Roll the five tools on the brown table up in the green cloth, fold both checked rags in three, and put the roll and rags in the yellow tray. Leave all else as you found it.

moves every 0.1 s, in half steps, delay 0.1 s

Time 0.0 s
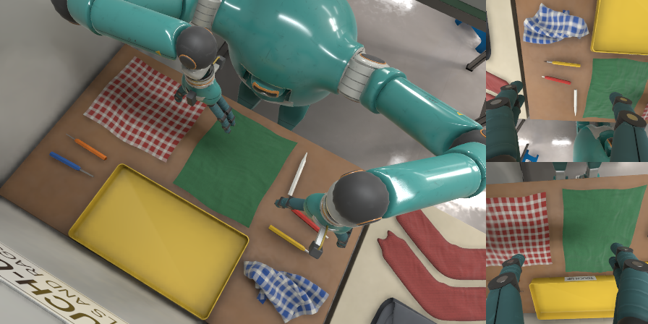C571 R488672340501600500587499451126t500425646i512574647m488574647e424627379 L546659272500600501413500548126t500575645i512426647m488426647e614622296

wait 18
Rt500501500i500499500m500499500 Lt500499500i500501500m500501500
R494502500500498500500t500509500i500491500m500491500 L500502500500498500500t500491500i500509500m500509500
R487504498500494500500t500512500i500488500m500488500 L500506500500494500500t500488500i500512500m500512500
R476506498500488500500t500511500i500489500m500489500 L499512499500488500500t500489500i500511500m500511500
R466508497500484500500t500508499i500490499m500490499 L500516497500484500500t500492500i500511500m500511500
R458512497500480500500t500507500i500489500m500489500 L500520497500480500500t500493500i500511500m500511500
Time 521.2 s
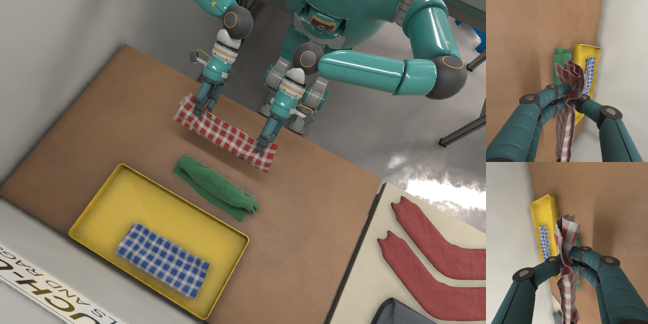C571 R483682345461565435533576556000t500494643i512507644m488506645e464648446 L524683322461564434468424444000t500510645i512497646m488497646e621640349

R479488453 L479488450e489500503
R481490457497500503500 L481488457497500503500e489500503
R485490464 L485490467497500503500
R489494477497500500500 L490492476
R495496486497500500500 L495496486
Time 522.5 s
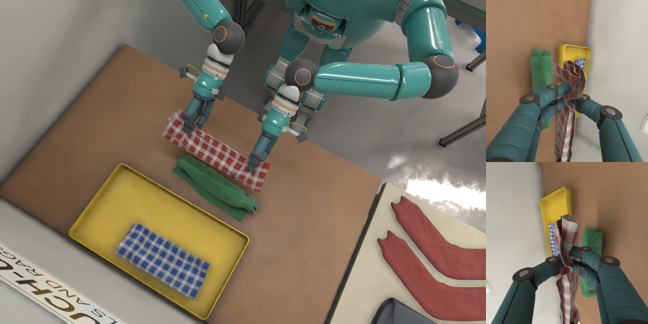C571 R478679332459561432531579553000t500494642i512507644m488506645e468648439 L518680309460561432469421447000t500510645i512497646m488497646e617640350

hold
hold
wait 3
B505500500
B515499500
B528499500
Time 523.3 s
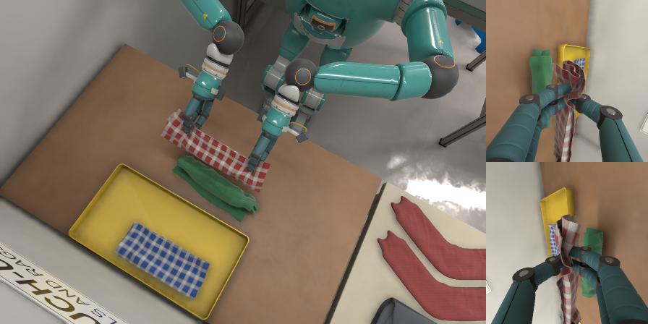C571 R477678332459561432531579553000t500494642i512507644m488506645e467648438 L518679309460561432469421447000t500510645i512497646m488497646e616640349

B539499500
B549498500
B557498500
B562498500
B564498500
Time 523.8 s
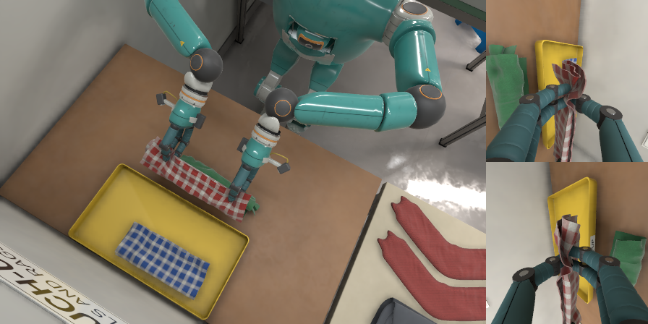C571 R464679310459561432531579553000t500494642i512507644m488506645e456648419 L505680287460561432469421447000t500510645i512497646m488497646e605640330

B564498500
B563498499
B558498499
B551498500
B541498500
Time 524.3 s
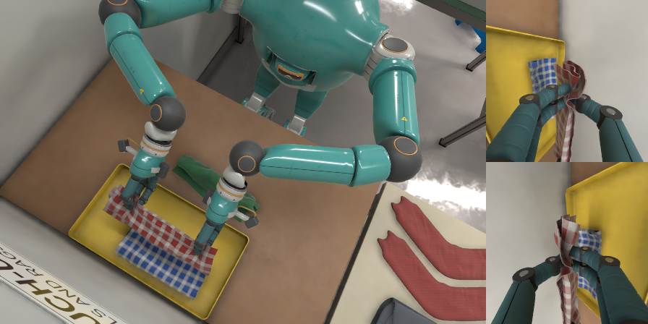C571 R446679281459561432531579553000t500494642i512507644m488506645e438648391 L487680258460562432469421447000t500510645i512497646m488497646e587640301

B530499500
B519499500
hold
hold
hold
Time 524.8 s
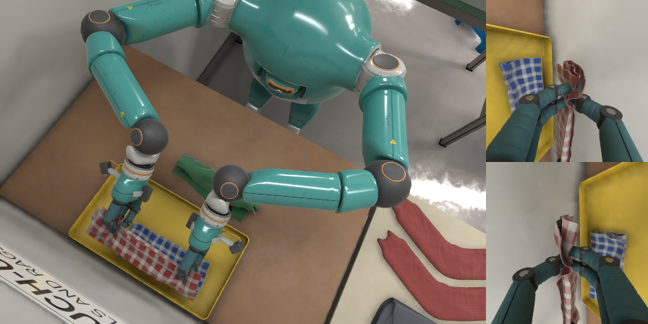C571 R440679271459562432531579553000t500494642i512507644m488506645e430648378 L481680248460562432469421447000t500510645i512497646m488497646e579640289

hold
hold
hold
hold
hold
R500502500 L500502500
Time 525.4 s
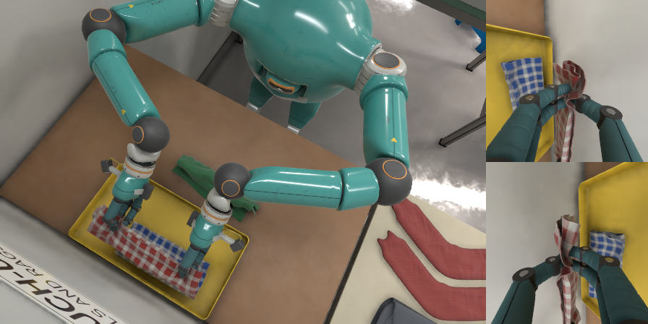C571 R440679272459561432531579553000t500494642i512507644m488506645e431648378 L481680249460561432469421447000t500510645i512497646m488497646e579640289

R501514496496500501500 L501514496496500501500
R504528493491500506500 L502528493491500506500
R504536490490500507500 L503536492490500507500
R504534490489500506500 L503536492490500507500
R504534490490500504500 L504534490489500506500
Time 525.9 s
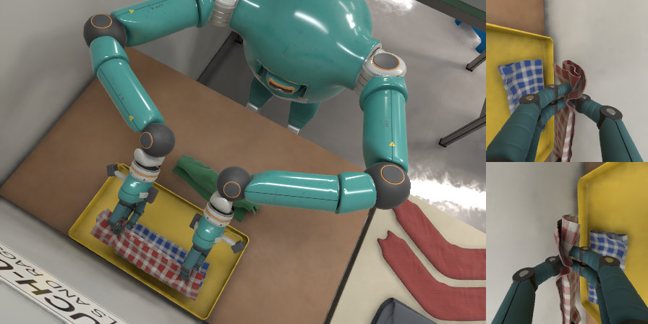C571 R441685270457556429528583548000t500494642i512507644m488506645e430652378 L481686247458556429472417451000t500510645i512497646m488497646e580644288

R504534490491498506500 L503534492490500504500
R504534490490498507500 L502534490490500504500
R503536492489500506500 L500534492490502507500
R502532493491500503500 L500534494491502506500
R499532496494500503500 L500532494494500503500e496516499
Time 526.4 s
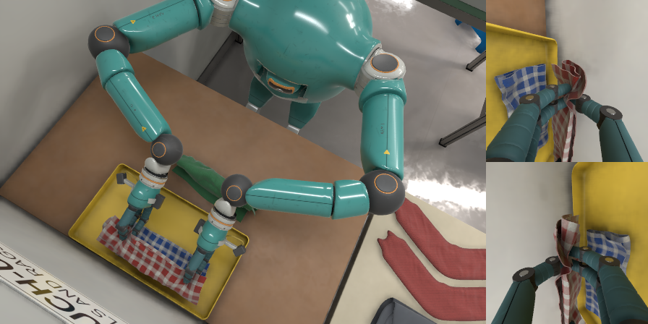C571 R442694268455547424524588540000t500494642i512507644m488506645e430659377 L482695245455547424476412460000t500510645i512497646m488497646e581651286

R496532496 L497530494496500501500
R497530497497500503500 L497528494497500503500
R503522503500500500500 L503526503500500500500
R508520511504500499500 L507520513504500499500
R508514517506500497500 L510514519506500497500
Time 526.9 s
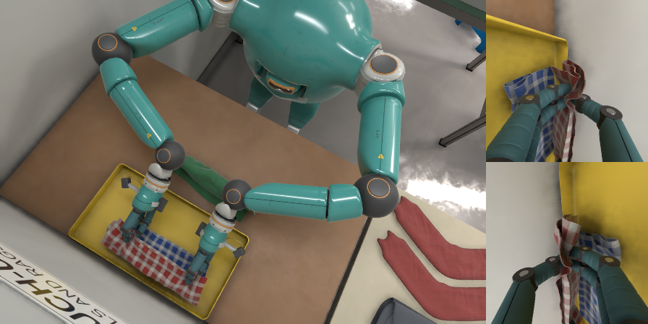C571 R442701267455545423523589539000t500494642i512507644m488506645e430664376 L482702244454545423477411462000t500510645i512497646m488497646e581656286

R510514519507500496500 L510514516507500496500
R508512514511500492500 L507514513511500492500
R506510509516500490500 L506510509516500490500
R504508507519500490500 L504508507519500490500
R506508506517500489500 L506508506517500489500
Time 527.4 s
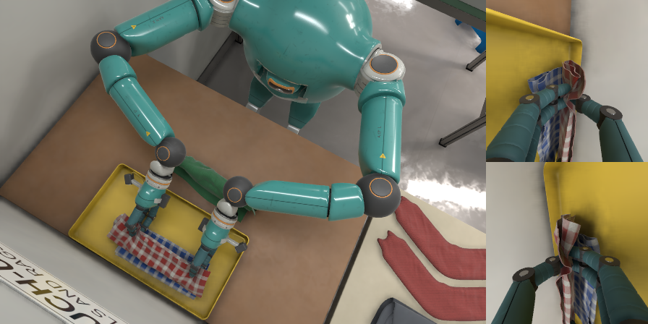C571 R444705271458555428528583548000t500494642i512507644m488506645e430663377 L484706248457555428472417452000t500510645i512497646m488497646e581655285

R504506504510500493500 L504504504510500493500
hold
L500500500
hold
R500500500503500500500 L500500500501500499500
R499500499507500496500 L499502499509500494500
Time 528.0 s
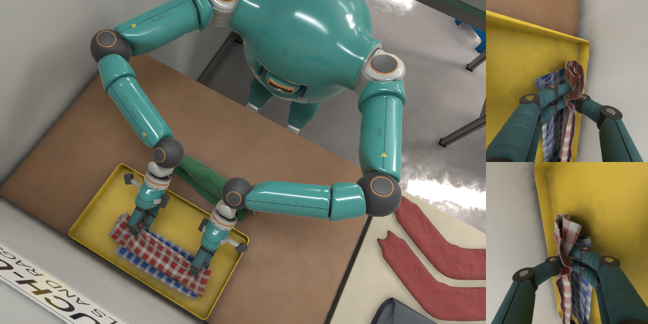C571 R445706272460562432531579553000t500494642i512507644m488506645e430662376 L485707249460561432469421447000t500510645i512497646m488497646e581654286

R497502497514500492500 L499502499514500492500e490486504
R497504497519500490500 L499504499519500490500
R500504497520500489500 L499504499520500489500
R499504496520500489500 L499504496519500487500
R497500494519500487500 L497500494519500487500
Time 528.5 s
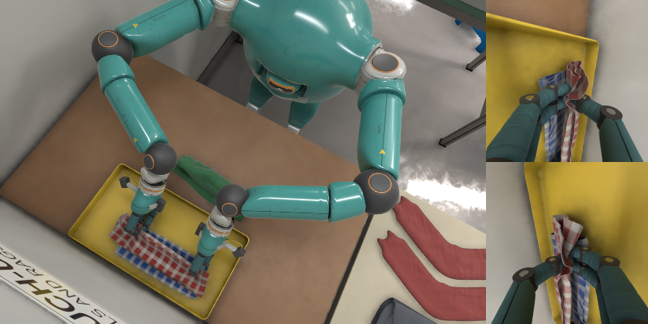C571 R444707272465574442537567564000t500494642i512507644m488506645e432660374 L485708249466574442463433436000t500510645i512497646m488497646e579652287

R496502496519500487500 L497500494520500489500
R497504497519500490500 L496502496519500490500
R500500497511498494500 L497502497511498492500
hold
R500500500501500499500 L500498500500500500500
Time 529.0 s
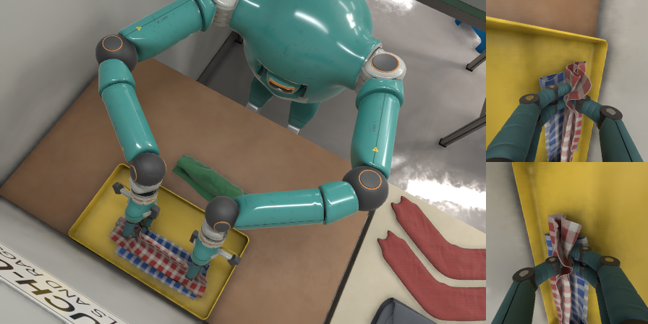C571 R444708271472584453542555573000t500494642i512507644m488506645e436658369 L484709248473584453458446427000t500510645i512497646m488497646e573651288

hold
R500500500
hold
Rt500517491i500488494m500486493 Lt500475486
R499500501504500499500t500512494i500491496m500490495 L503502500506500497500t500481490i500512493m500512493
R500500503509500494500t500511495i500493497m500491496 L504502501510500493500t500493496i500500498m500500498
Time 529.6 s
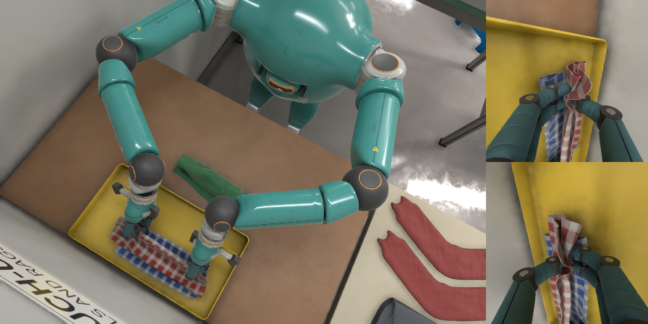C571 R444708271473584454542554573000t500494643i512507644m488506645e436658369 L484709248473584454458446427000t500510645i512497646m488497646e573651288

R501500501511500492500t500507497i500495498m500494498 L503500503510500493500t500502500i500492501m500492501
R501500501511500492500t500498501i500502501m500502501 L501498504511500494500t500503500i500491501m500491501
R503500503513500493500t500492502i500506502m500507501 L501500504513500493500t500507501i500489501m500489501
R503500503511500494500t500490502i500508502m500508501 L500500503511500492500i500493501m500493501
R501500504510500493500t500489502i500508501m500509501 L501500504510500493500t500505500i500495500m500495500
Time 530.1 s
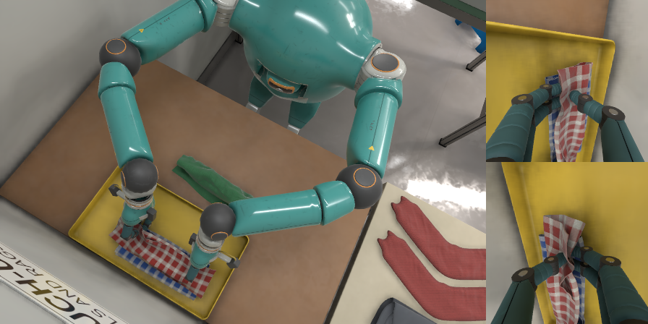C571 R444708272478590463546543578003t500490644i512510646m488510646e438658367 L485709249478590463454457422010t500514645i512487646m488487646e570652289

R504498504510500493500t500494501m500505501 L501498504510502496500t500504500i500496500m500496500
R504498504509500494500t500495500i500505500m500504500 L503498503510500496500t500504500
R503498503509500494500t500496500i500504500m500504500 L503500503509500494500t500504500i500496500m500496500
R501500504509500494500i500504500m500504500 L501500504509500494500t500503500i500497500m500497500
R503500503509500494500t500496500i500504500m500504500 L501498504509500494500t500504500i500495500m500496500
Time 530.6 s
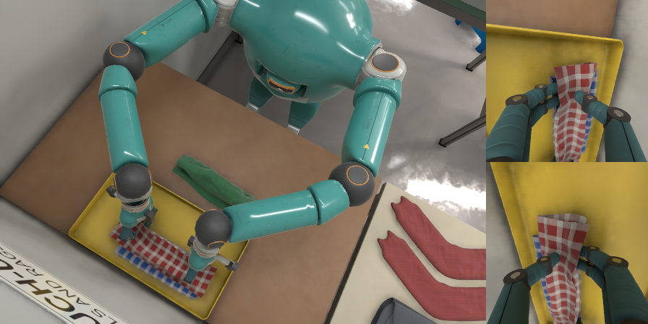C571 R445708273484594471548533581021t500480645i512518646m488518647e441657364 L486709250483594472452467419021t500520645i512482646m488481646e567652291

R501498504507500496500t500496500i500504500m500504500 L504498504507500496500t500504500m500496500
R503496506506500497500t500496500i500504500m500504500 L504496504504500496500t500504500i500496500m500496500
R503496506504500499500t500496500i500504500m500505500 L503496506504500496500t500504500i500496500m500496500
R503498506504500499500t500496500i500504500m500504500 L501496507504500499500t500504500i500496500m500496500
R503498506504500499500t500496500i500505500m500505500 L504496504504500499500t500504500i500496500m500496500
